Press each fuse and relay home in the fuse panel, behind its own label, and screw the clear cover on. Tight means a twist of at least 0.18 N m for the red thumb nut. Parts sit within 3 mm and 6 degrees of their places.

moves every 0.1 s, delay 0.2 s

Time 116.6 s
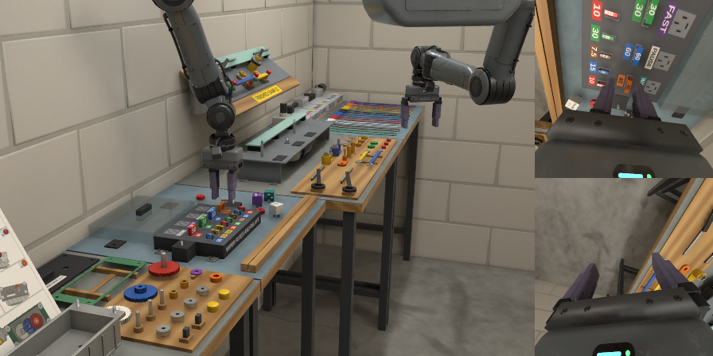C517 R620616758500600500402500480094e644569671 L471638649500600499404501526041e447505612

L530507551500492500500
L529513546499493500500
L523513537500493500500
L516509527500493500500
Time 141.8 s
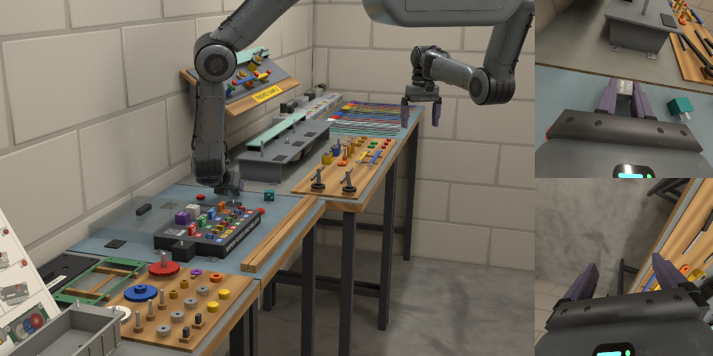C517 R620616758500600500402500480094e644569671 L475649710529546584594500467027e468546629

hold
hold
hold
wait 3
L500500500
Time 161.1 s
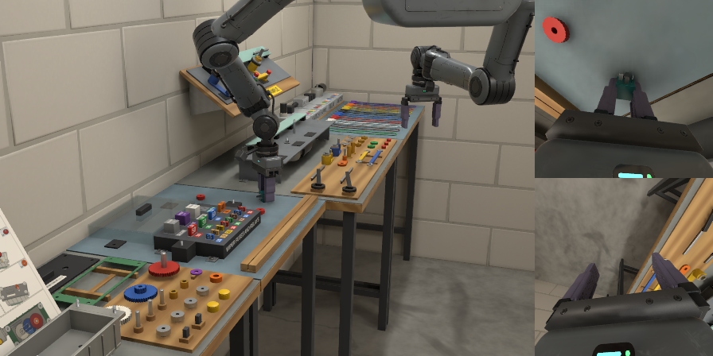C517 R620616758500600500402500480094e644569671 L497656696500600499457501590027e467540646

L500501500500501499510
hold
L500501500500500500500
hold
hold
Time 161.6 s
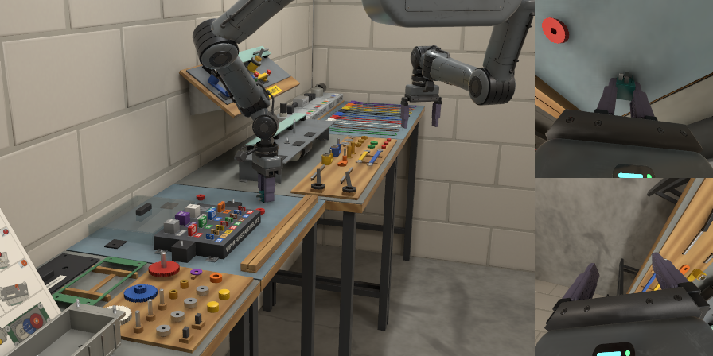C517 R620616758500600500402500480094e644569671 L497656696500600499457501590027e467540646

hold
hold
hold
L500487500
L500475500499500501503
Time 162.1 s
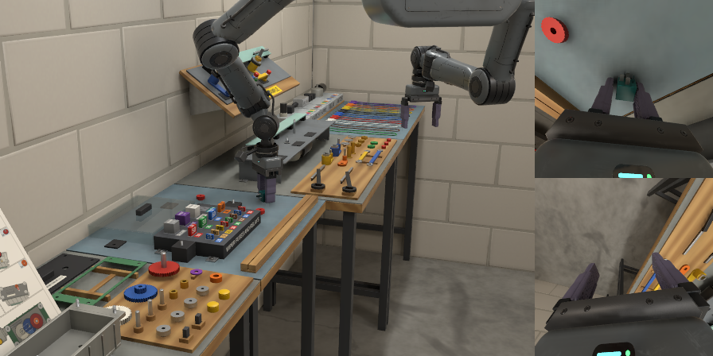C517 R620616758500600500402500480094e644569671 L497656696500600499457501590037e467540646

L498477500496500508500
L499484499492500516500
L501487499489500523500
L500488499487500528500e545508558
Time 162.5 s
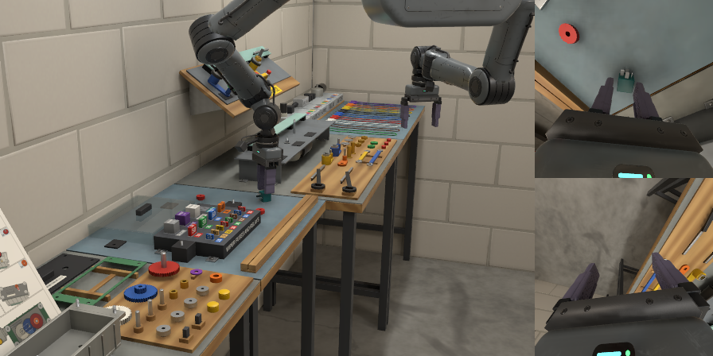C517 R619616757500600500402500480094e644569671 L496648695495600496457501590037e466538646

L501491500488500525500e547493567
L499494502491500520500e545482563
L496496500492500517500e548482554
L496497500492500516500e553487543
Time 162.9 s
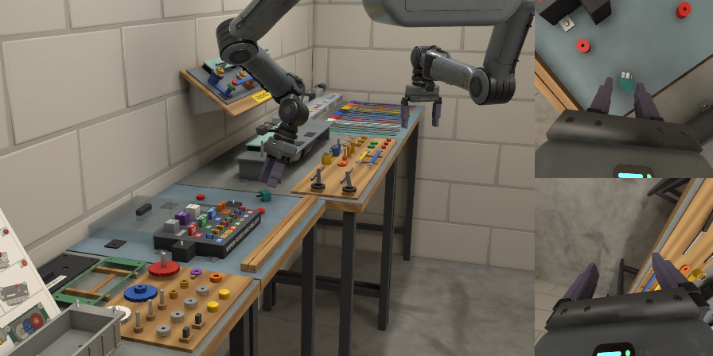C517 R620615758500600500402500480094e644569671 L498644695461590480457501590040e481539668

L497499500492500516500e558496532
L498501502494500513500e552503519
L500504502497500507500
L500506501
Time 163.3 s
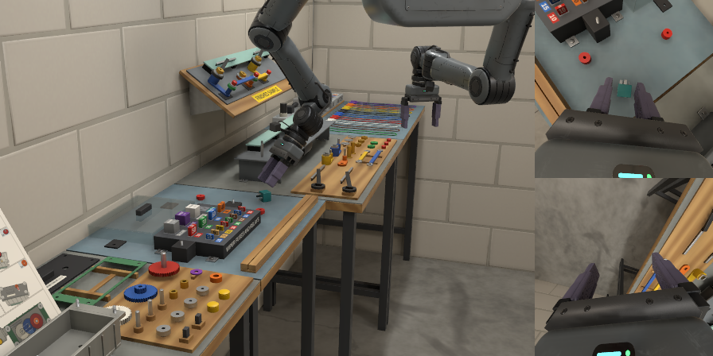C517 R620616758500600500402500480094e644569671 L496643695441575470457502590040e503534687

hold
hold
hold
hold
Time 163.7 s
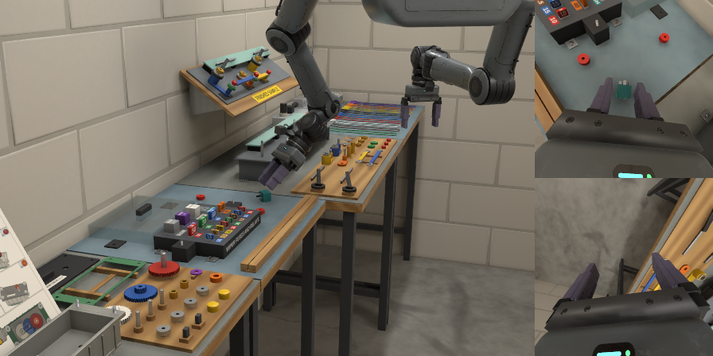C517 R620616758500600500402500480094e644569671 L496644695436570468456501590040e512536688

hold
L499509502501498500500
L499517503501497500500
L501518501500498500500
L501515500
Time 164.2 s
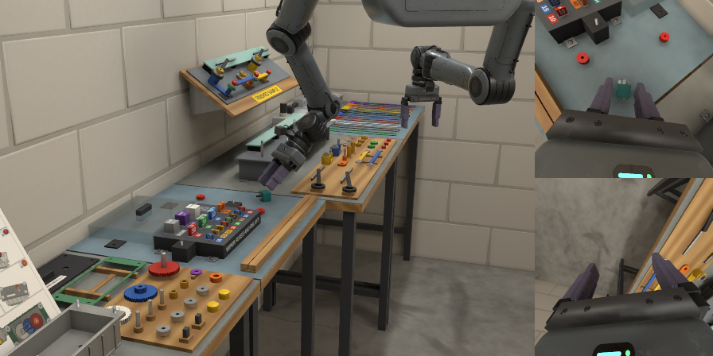C517 R620616758500600500402500480094e644569671 L496646696437571468455501589040e513537688

L500511500
L500506500
hold
L500501500
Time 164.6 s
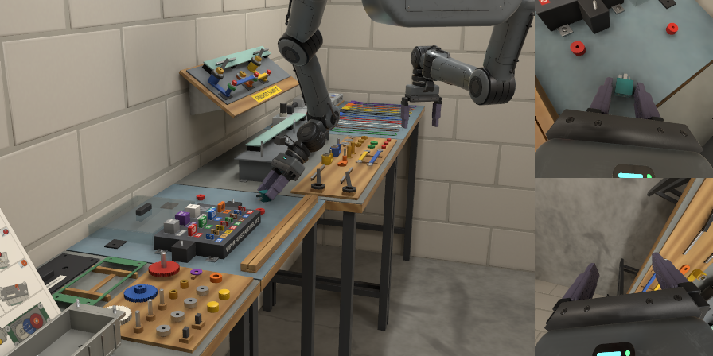C517 R620616758500600500402500480094e644569671 L496653696437570467454501589040e520543685

L500501500500500500460
hold
L500500500
hold
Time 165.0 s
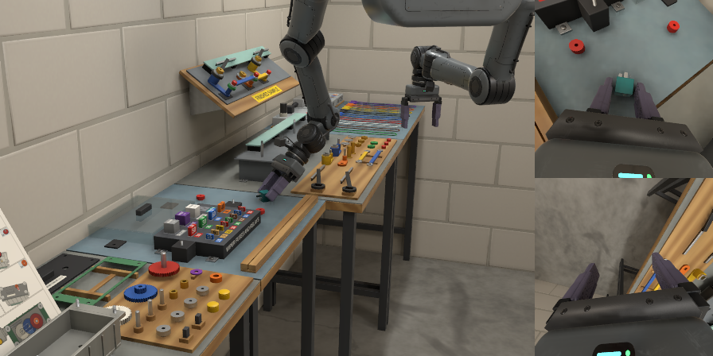C517 R620616758500600500402500480094e644569671 L496653696437571467454501589040e521544684

hold
hold
hold
hold
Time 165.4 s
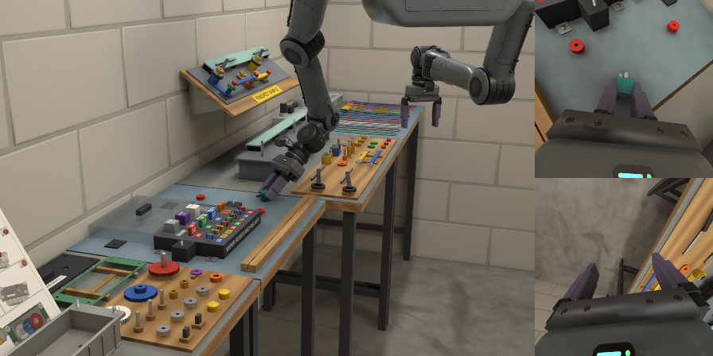C517 R620616758500600500402500480094e644569671 L496653696437571467454501589027e521544684

L500490500
L500482500500500499500
L498487501504500492500
L498496500508500484500
L498500499511500477500e426465491
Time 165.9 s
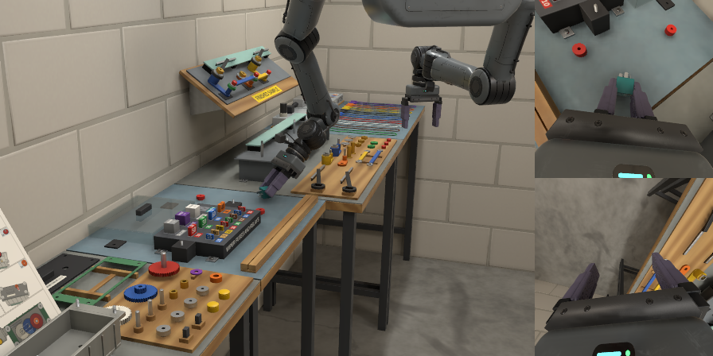C517 R620616758500600500402500480094e644569671 L496649696438571467454501589027e516540686

L500501500514500471500
L502500499515500468500
L503499499515501468500
L503499501516501468500e442485440
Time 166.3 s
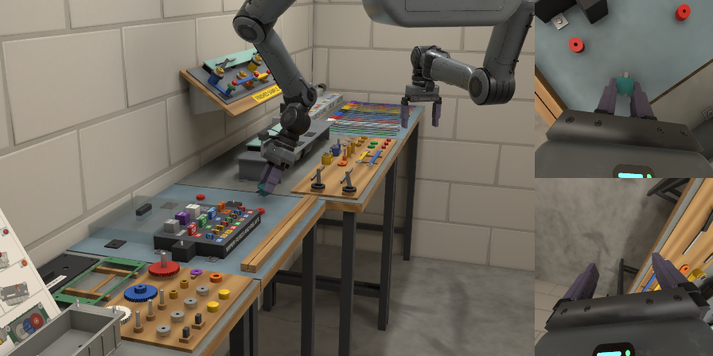C517 R620616758500600500402500480094e644569671 L495649696464591480455501589027e486526682

L502499502516500468500
L500499501516500468500
L500498502516501468500
L499497501516501470500
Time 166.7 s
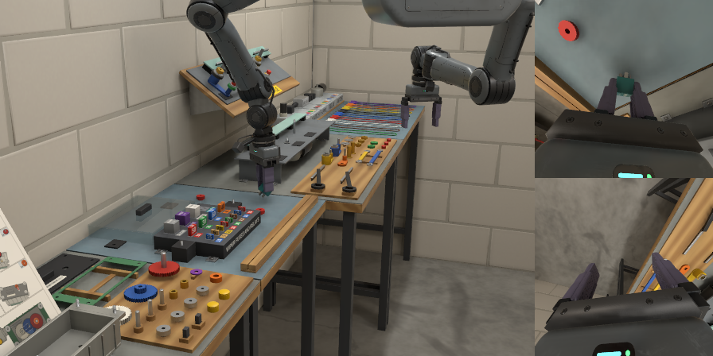C517 R620616758500600500402500480094e644569671 L497648696510599503456502590027e461519659

L499497500515500472500
L498499499512500478500
L498501499508501484500
L499505500504501491500
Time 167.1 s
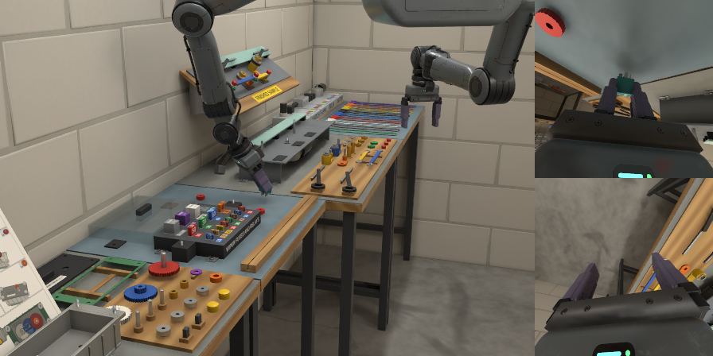C517 R620616758500600500402500480094e644569671 L497647697552582524457501590027e455522644

L500510499
L501508499
hold
hold
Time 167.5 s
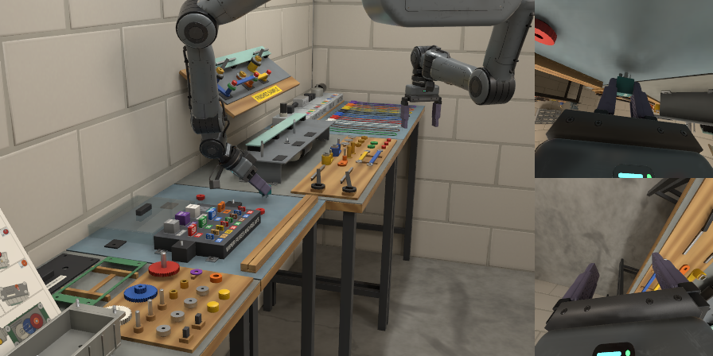C517 R620616758500600500402500480094e644569671 L496649696565571529458501591027e458528642

hold
hold
L499502500500499500500
L499504500
L500504500
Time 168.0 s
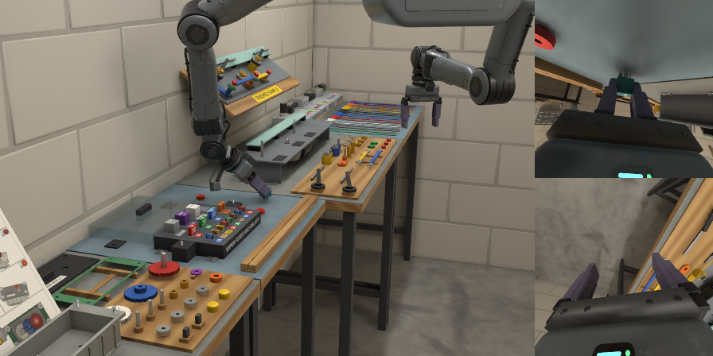C517 R620616758500600500402500480094e644569671 L496650696564571529458501591027e458528642

L500502501
hold
hold
L500502500500500501510
hold
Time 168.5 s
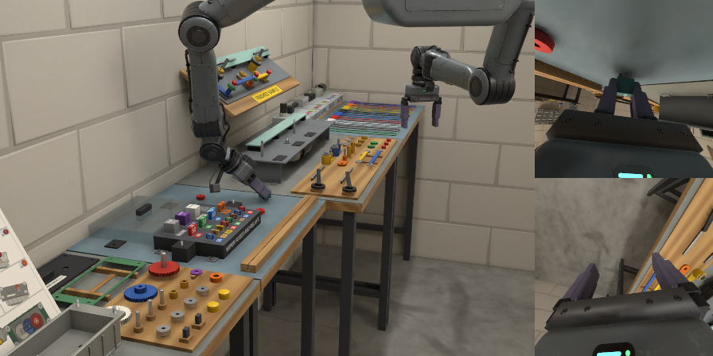C517 R620616758500600500402500480094e644569671 L496651696564571529458501591027e459529642

hold
hold
hold
hold
hold
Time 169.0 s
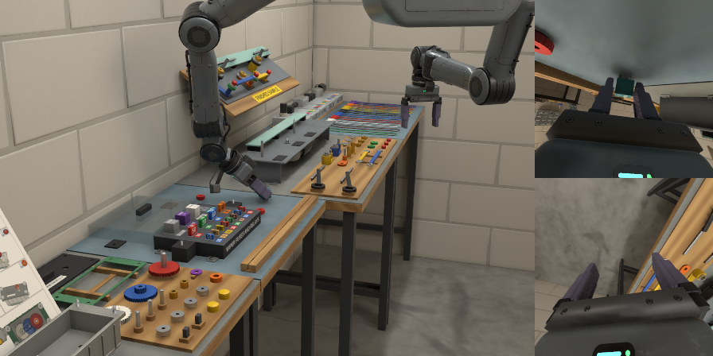C517 R620616758500600500402500480094e644569671 L496651696564571529458501591037e459530643

hold
L500487500
L500476501500498500505e487478495
L498479502497489504500e486478489
L499488503494479509500
L499493502490469512500
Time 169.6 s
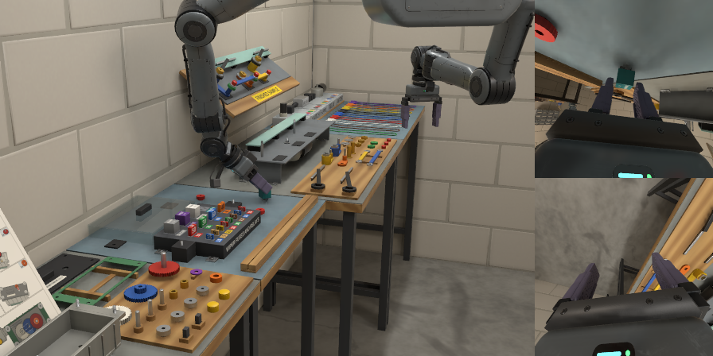C517 R620616758500600500402500480094e644569671 L496646696563571530456501590037e456525641

L497494503486462513500
L496495503484460512500
L497497501482460510500e502500511
L498499498480459507500
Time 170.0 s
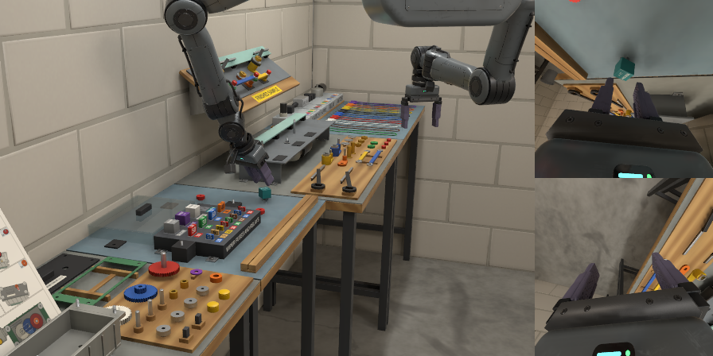C517 R620616757500600500402500480094e644569671 L495642697534585540421502562037e451518634

L499500499479459505500
L501503498480461502500
L502505498481464499500
L502506497485470497500e513511523
